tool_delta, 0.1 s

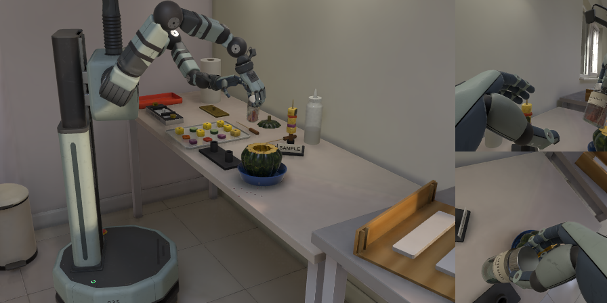R 102 489 1724, -5 92 40, 68 32 -66, 34, tips 13 16 105, 18 62 106, 4 63 105, -10 55 102. L 40 508 1923, 35 36 -86, -84 52 -13, 62, tips 12 -2 104, 18 -77 105, 3 -76 105, -10 -77 102. Base. Camera 747, 0 37 93, 100 -1 0

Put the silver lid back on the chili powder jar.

R500500500500500500485t502522494i499485496m501491497r499499500 L500500500500500500501t500500500i500500500m500500499r500500500 B505502556
